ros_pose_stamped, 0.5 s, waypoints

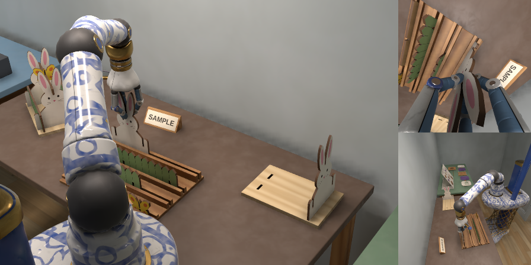R 537 368 948, -2 0 -100, 100 -3 -2, 1, tips 0 -9 145, 5 7 143, -5 7 144. Base. Camera -432 -584 1765, 67 49 -56, 56 -83 -4
pose: {position: {x: 0.5368, y: 0.3678, z: 0.9481}, orientation: {x: -0.717, y: -0.697, z: 0.007, w: 0.009}}
gripper: {position: 0.0010}
thumb: {thumb_x: 0.0000, thumb_y: -0.0090, thumb_z: 0.1455}
index: {index_x: 0.0046, index_y: 0.0066, index_z: 0.1435}
middle: {middle_x: -0.0053, middle_y: 0.0065, middle_z: 0.1439}
base: {forward: 0.0000, left: 0.0000, turn_left: 0.000}

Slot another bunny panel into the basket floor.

pose: {position: {x: 0.5374, y: 0.3639, z: 0.9755}, orientation: {x: -0.707, y: -0.708, z: 0.007, w: 0.009}}
gripper: {position: 0.0377}
thumb: {thumb_x: 0.0000, thumb_y: 0.0219, thumb_z: 0.1221}
index: {index_x: -0.0258, index_y: -0.0147, index_z: 0.1111}
middle: {middle_x: 0.0257, middle_y: -0.0145, middle_z: 0.1119}
base: {forward: 0.0000, left: -0.0001, turn_left: 0.000}
